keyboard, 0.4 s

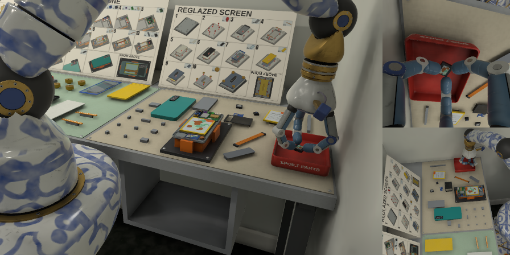R 228 291 541, -5 100 1, -77 -5 64, 19, tips 0 -18 132, 16 9 133, -15 8 132. Base. Camera 324, 1 42 91, 100 -3 0

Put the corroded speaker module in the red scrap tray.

> d1 f10 x15
